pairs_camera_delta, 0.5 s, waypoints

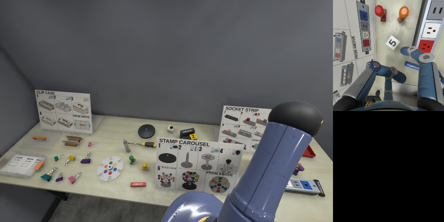R 583 241 746, 19 59 78, -54 73 -43, 55, tips 0 28 102, 34 19 147, -34 19 147. Base. Camera 821, 0 -73 -68

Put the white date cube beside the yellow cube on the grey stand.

position x=+24 y=+72 z=+63 rotation rx=+3.3 ry=+1.4 rz=+4.5 grip=+1 thumb thumb_x=+0 thumb_y=+0 thumb_z=-1 index index_x=+1 index_y=+0 index_z=+1 middle middle_x=-1 middle_y=+0 middle_z=+0 | base forward=+0 left=+0 turn_left=+0.0
